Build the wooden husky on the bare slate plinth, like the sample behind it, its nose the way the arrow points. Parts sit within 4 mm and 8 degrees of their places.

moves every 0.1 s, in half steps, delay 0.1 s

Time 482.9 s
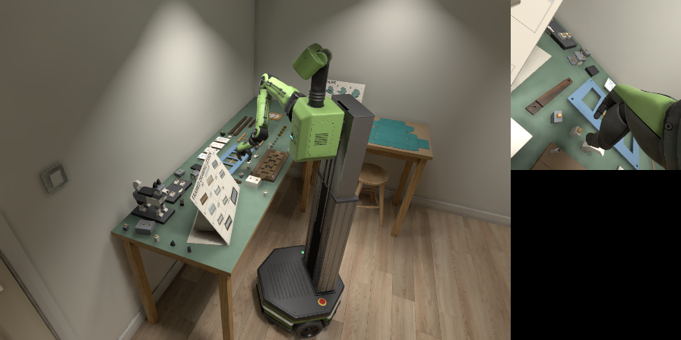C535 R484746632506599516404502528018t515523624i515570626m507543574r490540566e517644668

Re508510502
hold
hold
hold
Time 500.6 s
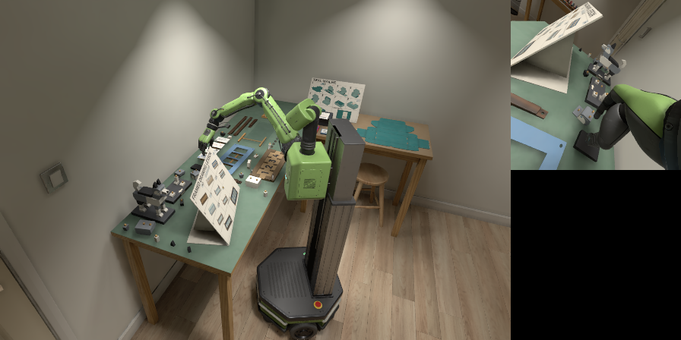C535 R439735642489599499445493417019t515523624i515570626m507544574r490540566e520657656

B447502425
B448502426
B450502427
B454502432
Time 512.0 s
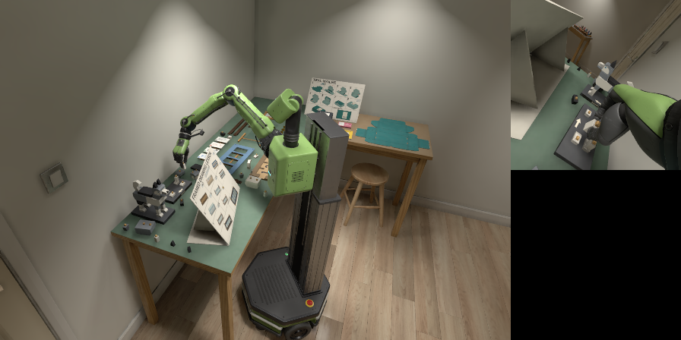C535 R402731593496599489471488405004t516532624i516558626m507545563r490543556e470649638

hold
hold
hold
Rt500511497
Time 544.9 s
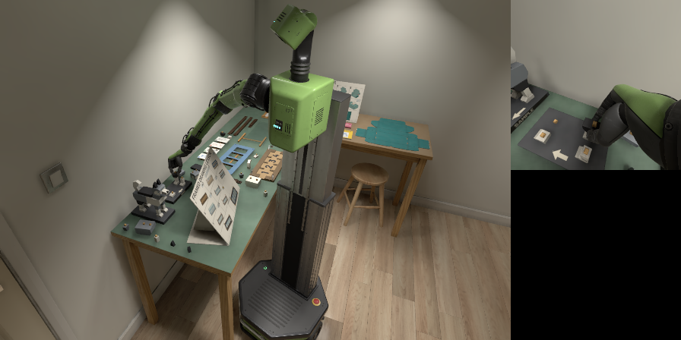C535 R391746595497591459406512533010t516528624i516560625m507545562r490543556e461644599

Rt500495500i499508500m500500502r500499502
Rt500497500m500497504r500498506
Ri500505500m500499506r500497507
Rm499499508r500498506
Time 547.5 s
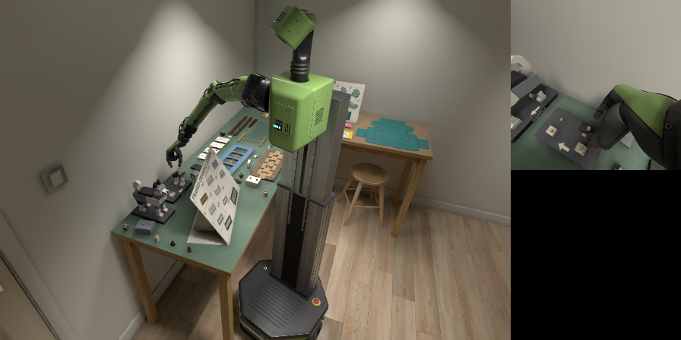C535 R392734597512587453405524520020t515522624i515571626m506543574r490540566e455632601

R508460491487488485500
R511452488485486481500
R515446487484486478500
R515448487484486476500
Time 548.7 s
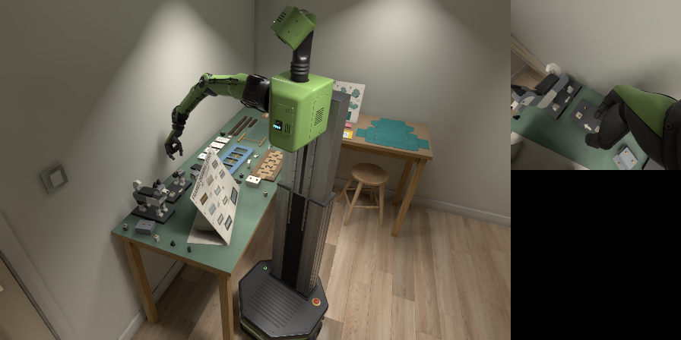C535 R397717593541571443413549499020t515522624i515571626m506543574r490540566e447622599

B488500504
B479500507
B471500509
B464500511
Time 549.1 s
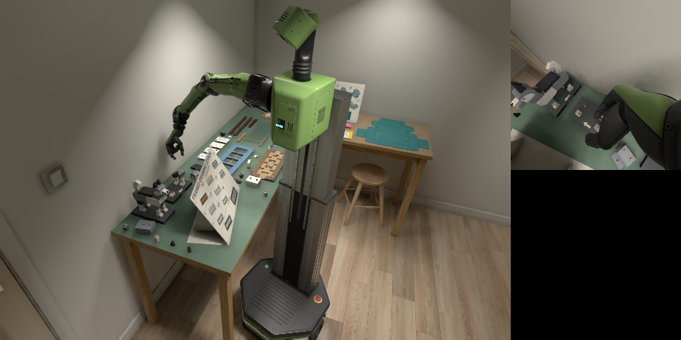C535 R399717595542572444413549498020t515522624i515571626m506543574r490540566e448622601

B457500514
R502500500 B450499517
B444499520
B439499521
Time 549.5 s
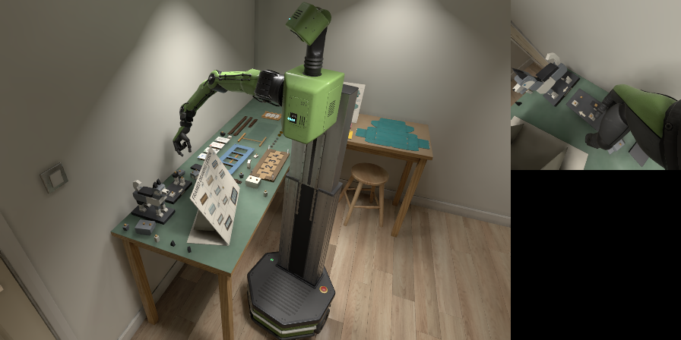C535 R407717604544572446413549494020t515522624i515571626m506543574r490540566e456622611

B435499522
B431498524
B428498525
B427498525
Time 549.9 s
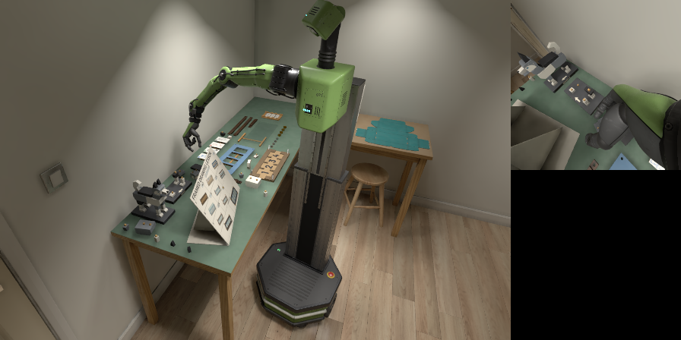C535 R419717617548572449414549488020t515522624i515571626m506543574r490540566e466622627

B428498524
B429498525
R499500497 B430498523
B432499523
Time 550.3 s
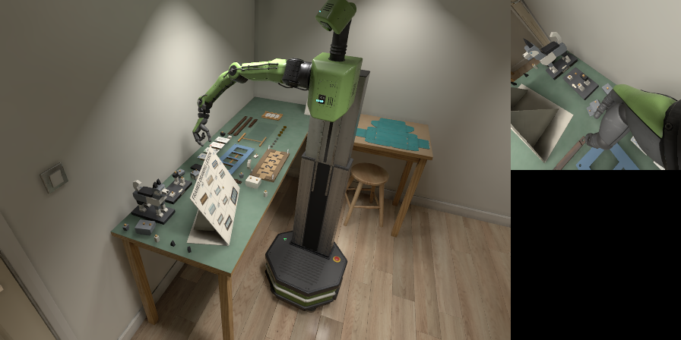C535 R430717633551572452415549481020t515522624i515571626m506543574r490540566e477622646

B436499521
B441499521
B447499520
R501500498 B453499517
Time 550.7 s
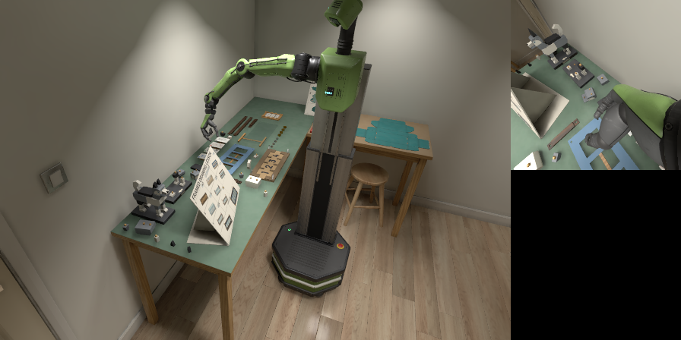C535 R439717647554572456416549476020t515522624i515571626m506543574r490540566e485622663

B459499514
B467499510
B476500507
B484500504
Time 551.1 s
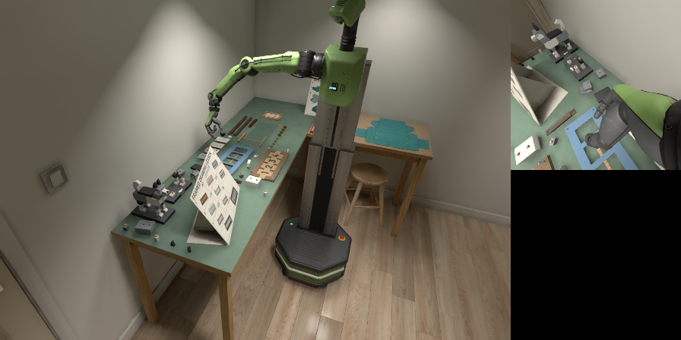C535 R444717656556571458417549473020t515522624i515571626m506543574r490540566e489622675

B492500503
B497500499
B498500491
B495500479
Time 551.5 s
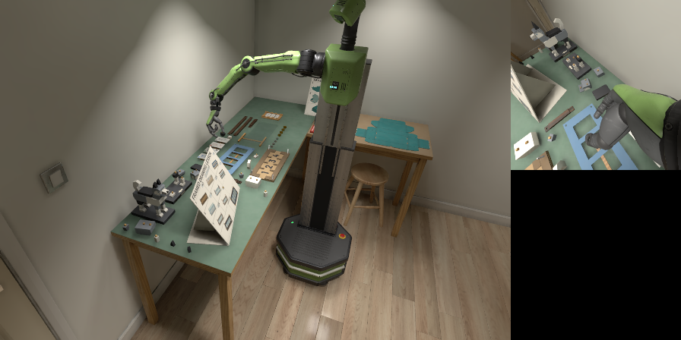C535 R445717659556571458417549473020t515522624i515571626m506543574r490540566e491622678

R502498505 B492500466
B489500455
B487500446
R503500503 B485501438
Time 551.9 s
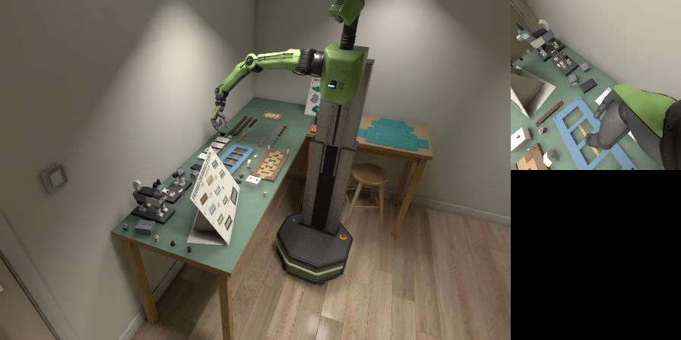C535 R450717679551571452415549482020t515522624i515571626m506543574r490540566e496622691

B483501431
B482501425
B481501421
R502498502 B481501417
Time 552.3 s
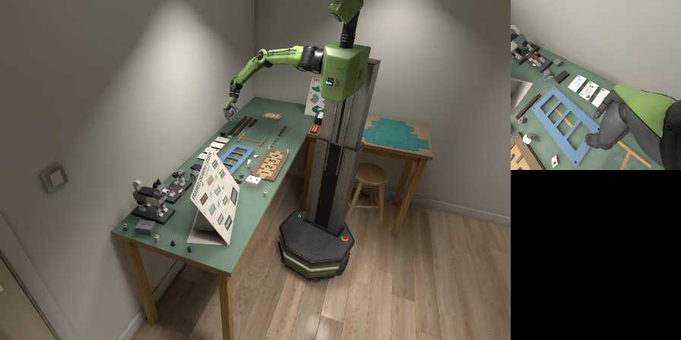C535 R465717717540571443413549499020t515522624i515571626m506543574r490540566e512623718

B480501417
R502498498500502500500 B480501417
B481501418
B482501421
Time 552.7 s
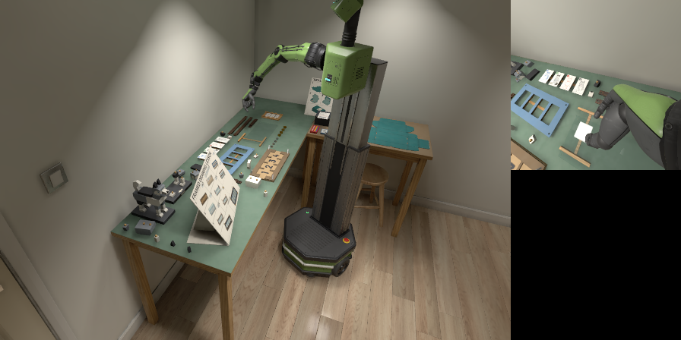C535 R493717755526571435415549520020t515522624i515571626m506543574r490540566e538623745

B483501428
B484501434
B486501442
R497498497 B488501451
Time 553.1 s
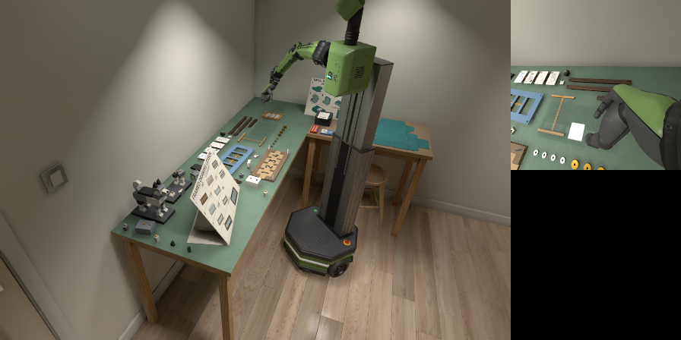C535 R523717782511571431421549537020t515522624i515571626m506543574r490540566e566623764

B490501462
B493500473
R497500497 B496500485
R494500496
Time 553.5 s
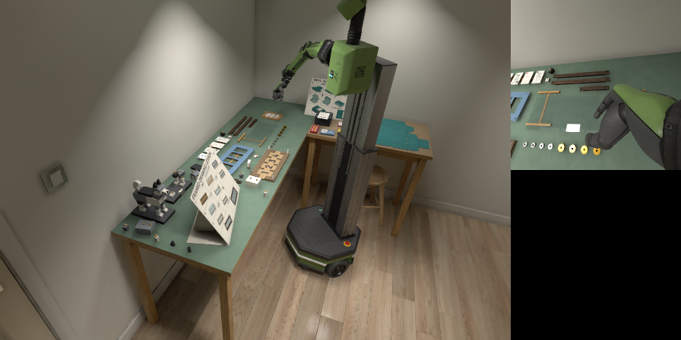C535 R540717794504571430426549545020t515522624i515571626m506543574r490540566e584623771

hold
hold
hold
hold
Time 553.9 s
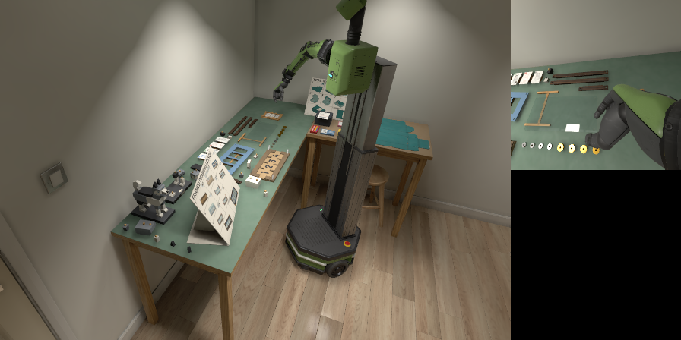C535 R540717794504571430426549546020t515522624i515571626m506543574r490540566e585623772

R481494490501492504500
R459486475503482507500
R437480462504472511500
R428474454505468513500
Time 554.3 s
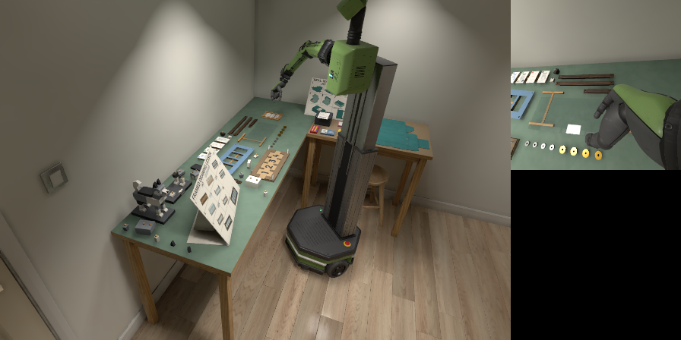C535 R534715790508572431420546539020t515522624i515571626m506543574r490540566e583622772

R426470451503466514500
R431468451504464516500
R433468450506464515500
R436466449506466515500
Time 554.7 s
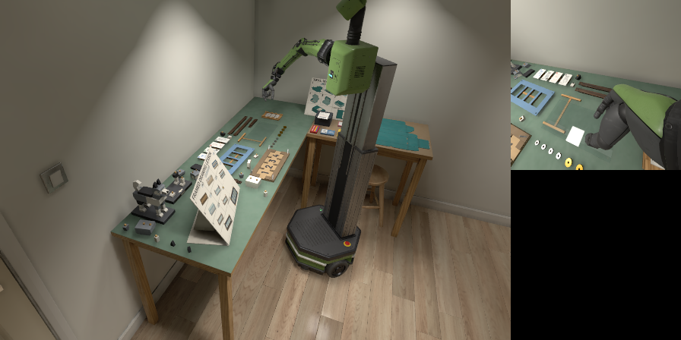C535 R519709780517576437408536518020t515522624i515571626m506543574r490540566e574618771

R437466446504466516500
R439464446504466516500
R444464446506466515500
R448462445506466515500
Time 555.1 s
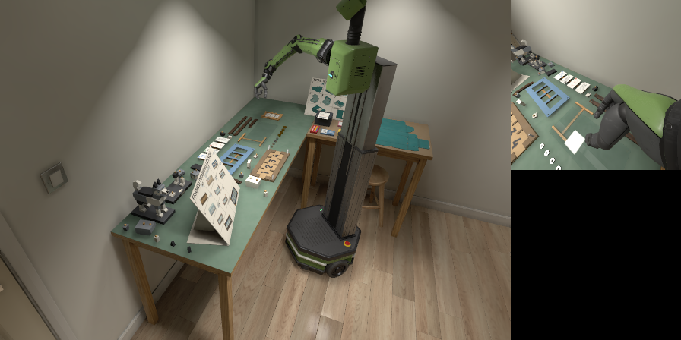C535 R507702769523580445403525495020t515522624i515571626m506543574r490540566e565613768

R449462444506466517500
R452460445506466517500
R456460446506466517500
R459460443506466515500
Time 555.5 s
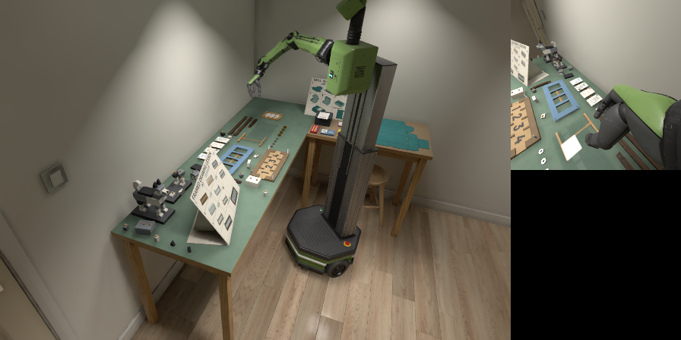C535 R496694758527585455405514472020t515522624i515571626m506543574r490540566e558607765

R462460444506466517500
R464458443506466517500
R466458444506466517500
R469458445506466517500
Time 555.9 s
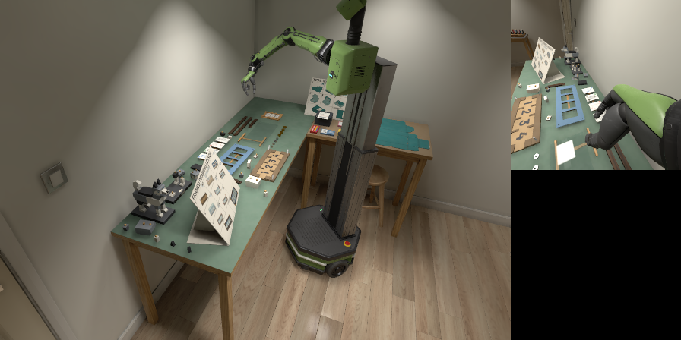C535 R488686747526590466414506449020t515522624i515571626m506543574r490540566e551600761

R473458444506466517500
R475458443506466515500
R477458444506468515500
R480458446506468517500
